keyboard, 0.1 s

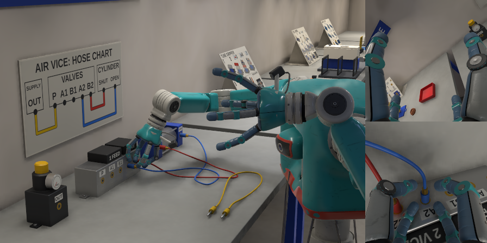R -147 562 1711, -44 89 -14, -85 -47 -24, 37, tips 0 -26 123, 25 0 123, 0 25 123, -25 0 122. L 71 239 1047, -97 7 24, 25 4 97, 126, tips 0 73 123, 73 0 123, 0 -73 123, -73 0 123. Base. Camera 623, 0 24 97, 100 0 0

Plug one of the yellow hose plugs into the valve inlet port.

R> d16 r13 s10 i1 q3 z3
